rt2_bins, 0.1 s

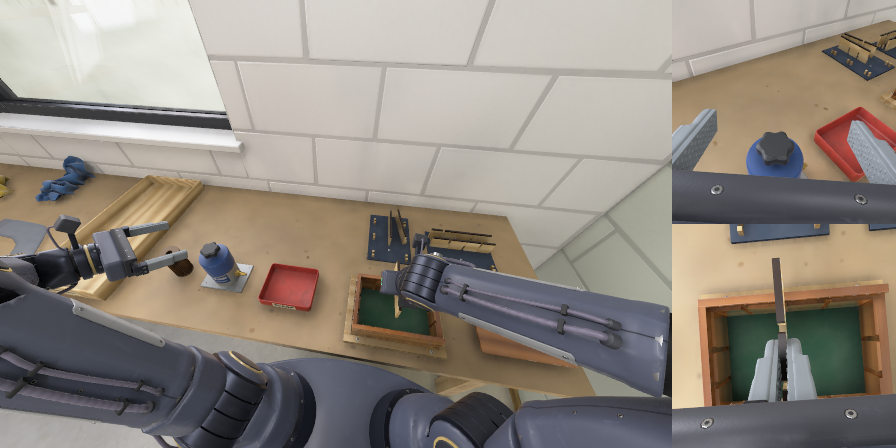R 334 -107 150, 43 0 -90, -1 -100 0, 5. L 324 448 253, 75 -55 -36, -60 -80 -3, 110. Base. Camera 49 12 671, 67 10 -74, 14 -99 0

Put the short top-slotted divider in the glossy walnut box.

0 125 128 125 128 128 128 255 128 128 128 128 128 128 0 128 128 128
